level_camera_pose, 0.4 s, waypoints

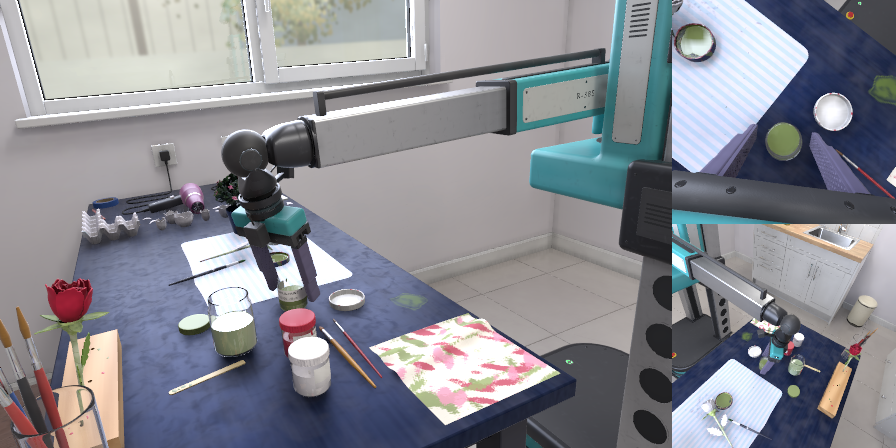R -108 373 773, 15 97 21, 82 0 -58, 84. Camera 410, -2 32 95, 100 8 0
R473593443515597521582500442084

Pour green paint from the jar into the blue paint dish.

R473597443515597521582500442084
